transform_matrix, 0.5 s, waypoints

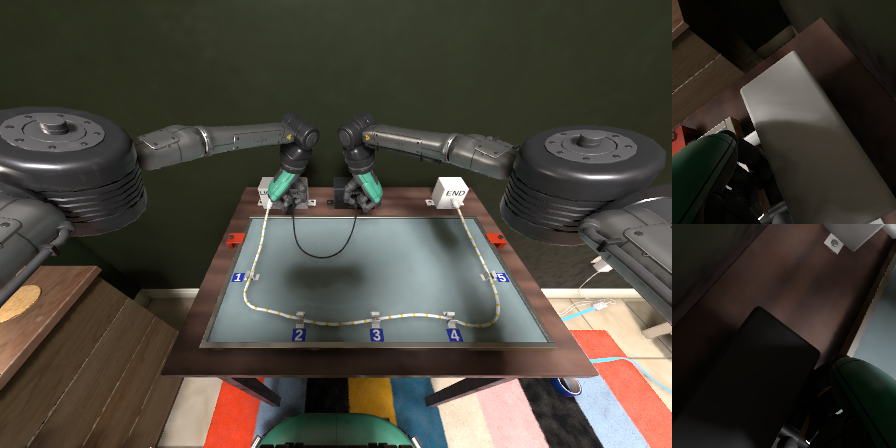R 634 -47 14, 2 45 -89, 0 -89 -45, 0, tips 15 37 105, 18 58 107, 7 45 62, -10 43 56, -22 42 51. L 634 112 15, 3 -32 -95, 7 -94 32, 0, tips 16 -36 105, 19 -57 107, 7 -45 63, -10 -43 56, -22 -42 51. Base. Head 0 35. Camera 166 1 429, 69 0 -72, 0 -100 0
right matrix: 1.000 -0.004 0.023 0.634 -0.014 -0.894 0.448 -0.047 0.019 -0.449 -0.893 0.014; gripper: 0.000; thumb: 0.015 0.037 0.105; index: 0.018 0.058 0.107; middle: 0.007 0.045 0.062; ring: -0.010 0.043 0.056; little: -0.022 0.042 0.051
left matrix: 0.997 0.070 0.034 0.634 0.077 -0.945 -0.319 0.112 0.010 0.321 -0.947 0.015; gripper: 0.000; thumb: 0.016 -0.036 0.105; index: 0.019 -0.057 0.107; middle: 0.007 -0.045 0.063; ring: -0.010 -0.043 0.056; little: -0.022 -0.042 0.051
base: 0.000 0.000 0.000
head: 0.002 0.614

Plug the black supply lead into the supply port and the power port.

right matrix: 1.000 0.000 0.021 0.639 -0.010 -0.893 0.451 -0.047 0.018 -0.451 -0.893 0.013; gripper: 0.001; thumb: 0.019 0.049 0.099; index: 0.021 0.045 0.100; middle: 0.007 0.044 0.063; ring: -0.010 0.044 0.055; little: -0.022 0.041 0.051
left matrix: 0.997 0.065 0.037 0.642 0.073 -0.944 -0.320 0.112 0.014 0.322 -0.947 0.015; thumb: 0.018 -0.049 0.099; index: 0.021 -0.044 0.100; middle: 0.007 -0.046 0.063; ring: -0.011 -0.042 0.056
base: 0.000 0.000 -0.001
